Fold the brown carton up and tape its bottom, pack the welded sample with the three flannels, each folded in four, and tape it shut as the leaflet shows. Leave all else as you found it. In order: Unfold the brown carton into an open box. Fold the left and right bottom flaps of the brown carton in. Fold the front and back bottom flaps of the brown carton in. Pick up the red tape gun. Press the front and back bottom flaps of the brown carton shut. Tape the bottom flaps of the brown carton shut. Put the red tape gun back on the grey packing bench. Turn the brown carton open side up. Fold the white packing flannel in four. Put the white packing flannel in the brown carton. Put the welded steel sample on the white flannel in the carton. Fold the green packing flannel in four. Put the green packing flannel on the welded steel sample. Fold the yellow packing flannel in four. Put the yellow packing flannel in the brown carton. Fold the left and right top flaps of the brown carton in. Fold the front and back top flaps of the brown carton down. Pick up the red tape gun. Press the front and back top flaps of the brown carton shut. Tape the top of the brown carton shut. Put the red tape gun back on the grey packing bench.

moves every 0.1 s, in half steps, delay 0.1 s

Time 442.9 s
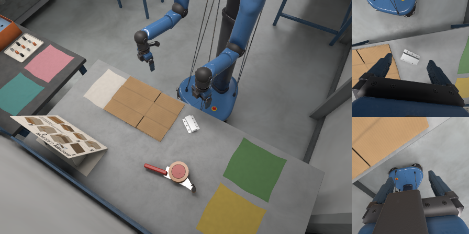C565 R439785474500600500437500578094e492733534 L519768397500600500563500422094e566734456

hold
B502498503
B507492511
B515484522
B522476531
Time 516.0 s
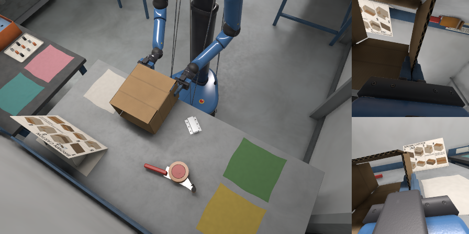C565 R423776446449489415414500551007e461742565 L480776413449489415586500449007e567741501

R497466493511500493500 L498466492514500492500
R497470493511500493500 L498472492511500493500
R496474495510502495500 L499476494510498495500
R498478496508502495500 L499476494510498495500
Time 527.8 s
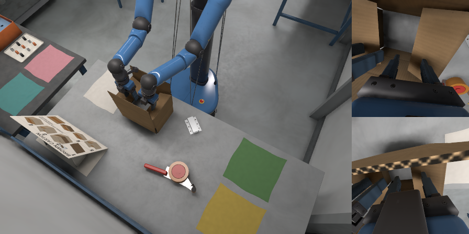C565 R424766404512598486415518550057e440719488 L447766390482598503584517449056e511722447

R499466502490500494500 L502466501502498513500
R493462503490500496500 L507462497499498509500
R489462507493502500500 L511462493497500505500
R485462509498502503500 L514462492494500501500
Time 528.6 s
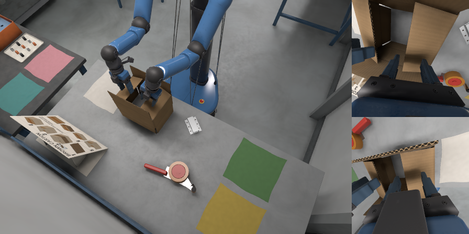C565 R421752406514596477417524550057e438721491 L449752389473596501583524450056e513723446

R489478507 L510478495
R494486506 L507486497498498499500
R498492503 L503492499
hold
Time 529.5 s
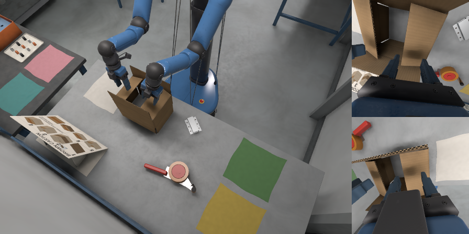C565 R418746407511597477416521550057e437720490 L452746387475597498584521450056e513722444

R510518495499500497500 L491518506
R511524493 L489524507502502504500
R514532492499500497500 L485532509502502504500
R517534492499500494500 L485534509503500502500
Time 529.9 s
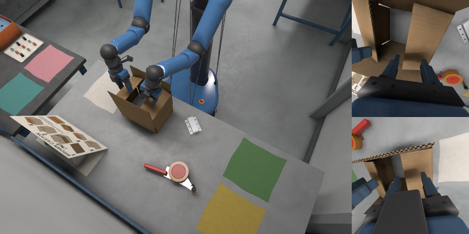C565 R420750406512597477416522550057e438720490 L450750388473596500583523450056e513723446

R517536492499500494500 L484534511505500503500
R517536492500498496500 L484536511506500501500
R513538494505498496500 L489538507504502498500
R508538495507498500500 L492538505503502495500
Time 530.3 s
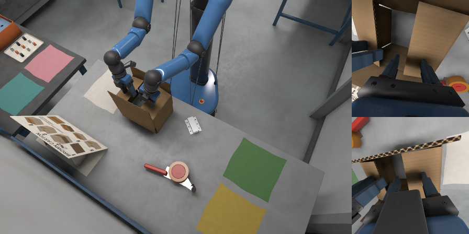C565 R424759404516596478417525549057e439721491 L447759391473596504583525451056e513723447

R504536498508500505500 L497536501501502491500
R500534500510500506500 L503534499498500487500
R496528502508500505500 L503528499497500489500
R496520502504500505500 L503522499500500493500
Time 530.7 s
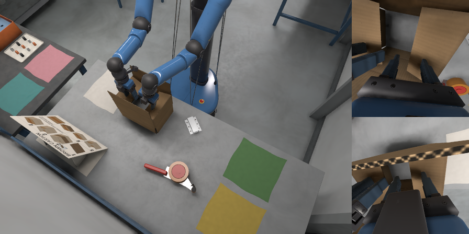C565 R424766404513598485416519551057e440720489 L447766391481598503584518450056e511722447

R499512502 L500512500499500497500
R500506500500500500500 L500506500
hold
hold
R500504500501500498500
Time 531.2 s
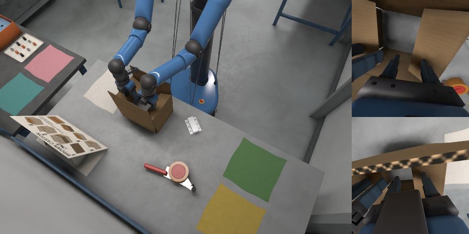C565 R424767404510598486415516551057e441719488 L447767391483599503585516449056e510722447

R500506500 L501506498
R498506499500500500500
R497508501502500501500 L501506498501500498500
R497508501 L503508499
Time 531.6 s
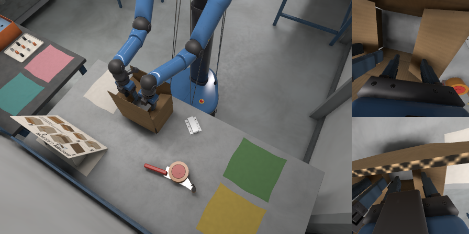C565 R424768404510599487415516551057e441719488 L447768390483599503585516449056e510722447

R497510501502500501500 L504510498501500498500
R496510502 L504510498
R496510502 L504510498500500500500
R496510502 L504510498
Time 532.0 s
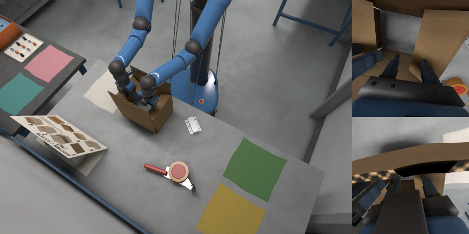C565 R423769405509599488415514551056e441719487 L447769390485599503585514449056e510721446

R496510502 L504510498
R494510501 L504510498
R494510501 L504510498
R496508502 L504510498
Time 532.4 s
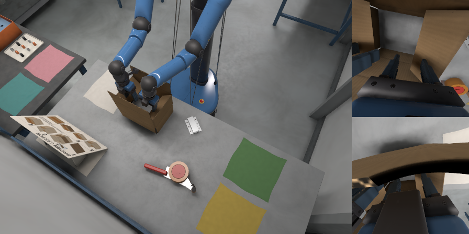C565 R422770405509599488415514551056e440719488 L448770390485599502585514449056e510722447

R496508502 L504510498
R494508501 L504508498
R494508501 L504508498
R496508502 L504508498
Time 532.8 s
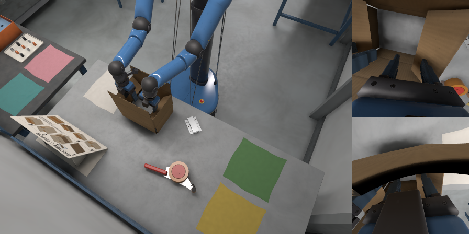C565 R422771405509599488415514551056e440719488 L449771389485599502585514449056e511722446

L503508499
R497506501
L503506499
hold
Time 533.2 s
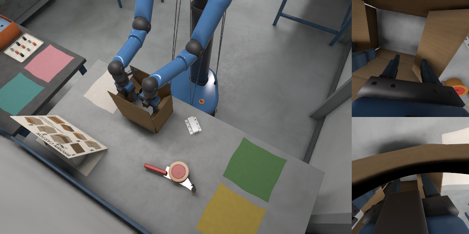C565 R421771406509599488415514551056e440719488 L449771389485599502585514449056e511722446

L503504499501498498500
hold
R498504499500500500500 L502504501
hold
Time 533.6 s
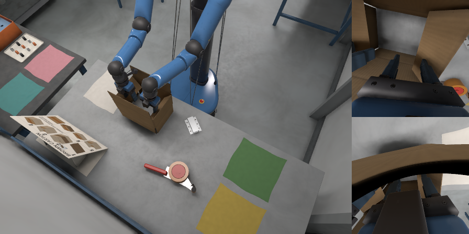C565 R421771406509599488415514551056e440719488 L449771389485599502585514449056e511722446

hold
R505494496 L495496504
R511484493498500499500 L490486508502500501500
R512470491494500494500 L488470509502500508500
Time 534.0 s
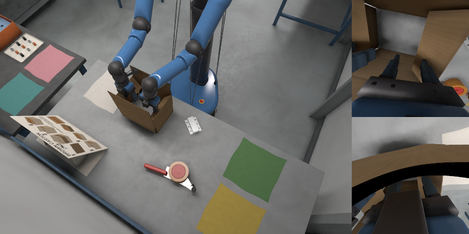C565 R422771405509599489415514551056e440719488 L449771389486599502585514449056e511722447

R511460493487500490500 L489458507504500517500
R504454498485502491500 L495454504503498518500
R499454502488502493500 L502454501500498514500
R496462502492502497500 L504462498499498509500
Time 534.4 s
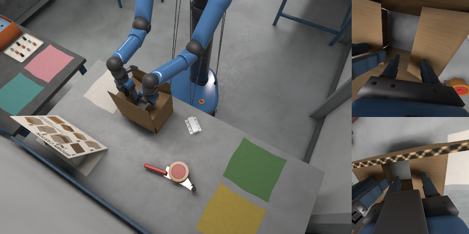C565 R424763404515597481416523550057e440721490 L446763391476597504584523450056e512723447

R495472504494502501500 L506472494498500503497
R493482503 L507476493493502500500
R493486503498500503500 L507472493489504498494
R492482505499500506500 L508464491486508496500
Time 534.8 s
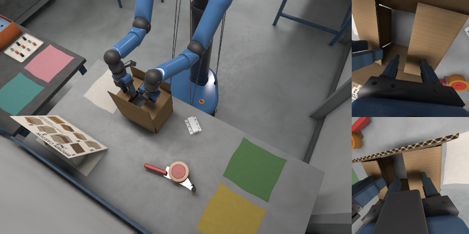C565 R423757404515596476417525550057e439722491 L447756390472596502583526450056e513723447

R491480506499500509500 L511450486479510496500
R489474507497500512500 L514440481474514496495
R488472509499502513500 L515434479474516493491
R486472510499502513500 L510436480475518494500
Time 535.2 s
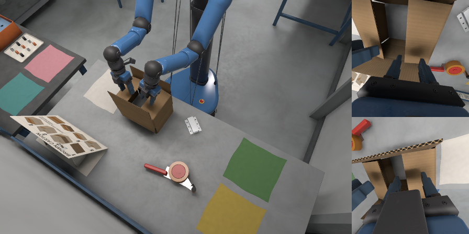C565 R421753405510596475416522550057e440722492 L449747387474596491580516442045e513723447

R485470509497502512500 L503446483478524498500
R488470509499500513500 L494464487485528502500
R488470509499500513500 L485480491491530504500
R486470508497502512500 L481490493497532505500
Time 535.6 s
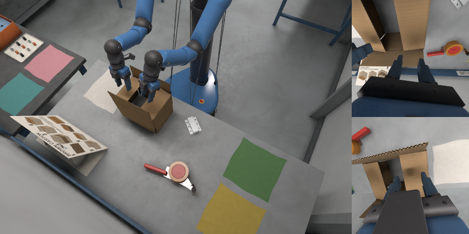C565 R418746407500596473415514550057e441723492 L451734383473594478569503427041e511722446

R485472509497502512500 L482492496499534506500
R484472514496500514500 L480494497497534508500
R484472518496500514497 L478494498499532506500
R482476522495502511500 L480494497499532506500
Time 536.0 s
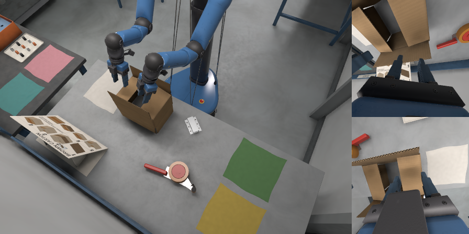C565 R414739410489595471414505551057e442724493 L446732382463592484545503411041e511720443

R482480524496502510495 L480494497499534506500
R481484526495500508500 L480494497499534506500
R481486526494500506500 L480492497499532506500
R482490529494500506500 L480492497499532506500
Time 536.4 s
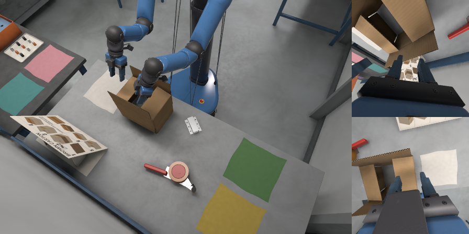C565 R410734415481593467414501551052e442726496 L441731381456590494521503402041e510717439

R483490532494500506496 L479494499499532506500
R483492532493500503500 L482494498497532508500
R484492530493500503497 L482494498497534508500
R484494530495502504500 L482492498499534506500
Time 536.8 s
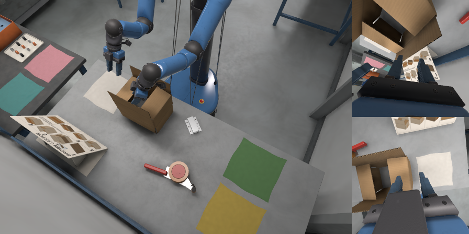C565 R406732422478590463414500551048e441729502 L437729380452587504495502400041e509712435

R484492530495502504500 L482494498499532506500
R484492530493500503500 L481502500500532504500
R484492530492500505496 L478508501500532504500
R485494528495500504500 L476522504500530504500
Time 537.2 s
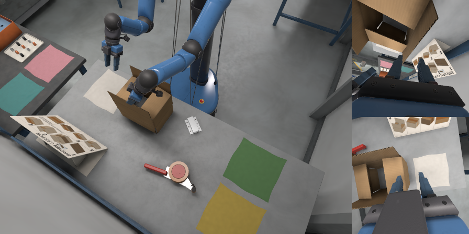C565 R403730429475588458414500551045e441732507 L433729380451585516470501405041e506706431

R487494525496500502500 L477534507499526502500
R489496517496500502500 L482532506500518500500
R493498512 L489520503500512500500
R499498506499500502500 L496510502
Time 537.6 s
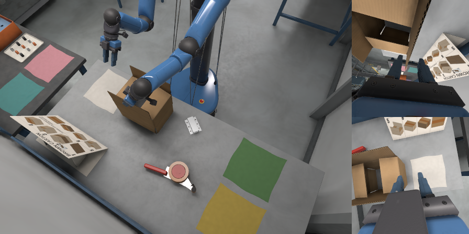C565 R400729434473585455414500551041e441734512 L428735381454585526451500413041e503699428

L499502502498502499500
hold
R500500500
L500504500500500500494
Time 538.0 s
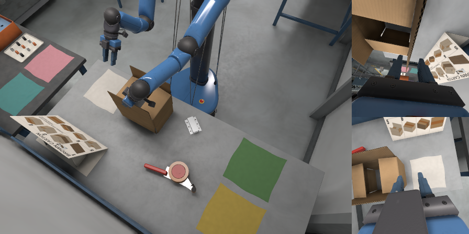C565 R399729434473585455414500551041e441735512 L427736381455585527448500414041e502698428

L497526501
L493548503500500500489
L494558506
L494554506
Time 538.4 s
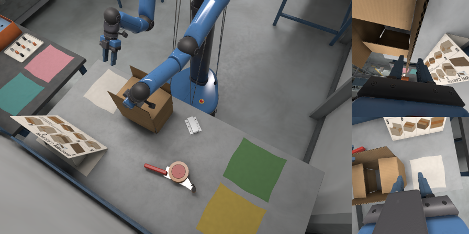C565 R399729434473585455414500551041e441735512 L426742382455585527448500414030e502698428

L496532502
L499508502
hold
L502500501500500500470
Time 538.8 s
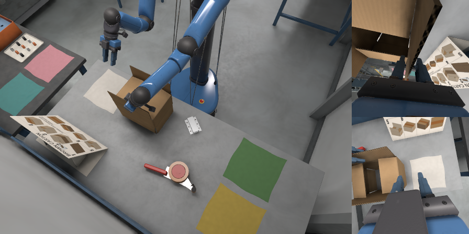C565 R399729434473585455414500551041e441735512 L425750382455585527448500414030e502699429

hold
L500498500
hold
hold
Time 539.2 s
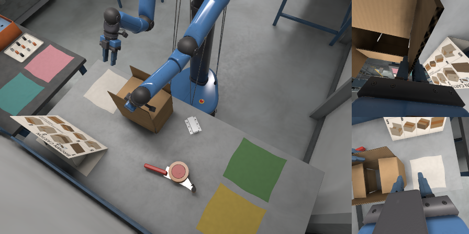C565 R399729434473585455414500551041e441735512 L426750382455585527448500414016e502699429

hold
hold
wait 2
L503498499500494500500
L507498497500490500500
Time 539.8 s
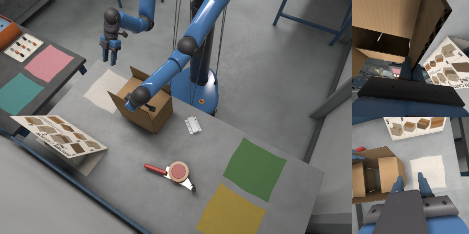C565 R399729434473585455414500551041e441735512 L425750382455585527448500414007e502699429

L513500494500486500500
L516500493500480500500
L519498493500476500500
L523498493500474500500
